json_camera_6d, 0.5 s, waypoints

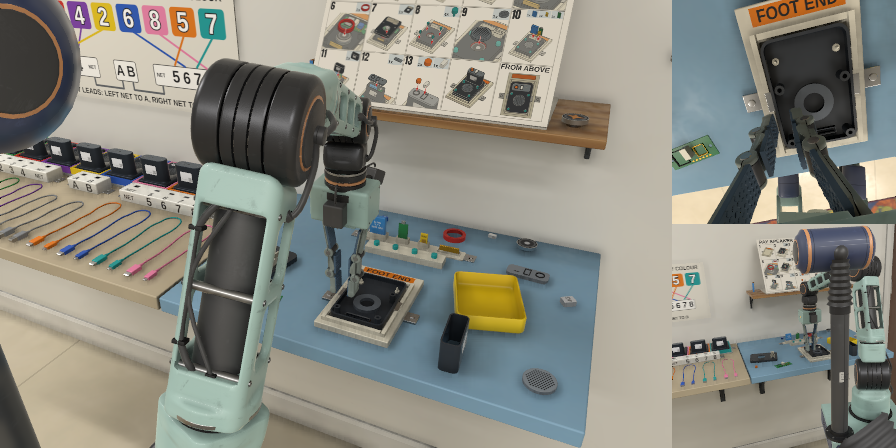R 14 96 915, 0 88 48, 92 19 -34, 18. Base. Camera 578, -1 -88 -48
{"arm": {"position": [0.014, 0.096, 0.915], "rotation": [0.388, -0.440, 0.810, 0.922, 0.185, -0.341], "gripper": 0.018}, "base": [0.000, 0.000, 0.000]}

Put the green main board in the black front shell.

{"arm": {"position": [-0.128, 0.090, 0.948], "rotation": [0.263, -0.451, 0.853, 0.965, 0.127, -0.231], "gripper": 0.018}, "base": [0.000, 0.000, 0.000]}
